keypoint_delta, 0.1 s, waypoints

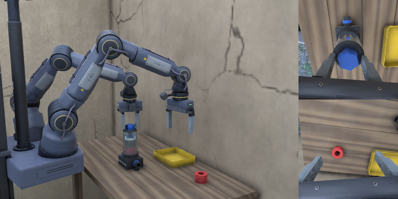R 125 351 1289, 0 100 0, -66 0 75, 110. L -94 389 1477, 0 100 0, 94 0 35, 53. Base. Camera 589, 0 18 98, 100 1 0

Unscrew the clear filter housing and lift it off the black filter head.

R500500500500500500500501500 L500500500504500462497499537 B500501500
